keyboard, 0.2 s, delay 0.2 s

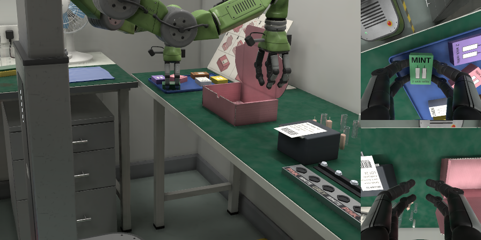R 266 369 1430, 0 100 0, -39 0 92, 21, tips 19 -19 147, 18 18 146, -18 18 147, -18 -18 146. L -24 506 1907, 0 100 0, -4 0 100, 40, tips 19 28 146, 18 -28 146, -18 -28 145, -18 28 146. Base. Camera 1281, 1 32 95, 100 -2 0

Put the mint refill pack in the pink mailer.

L> r22 x15
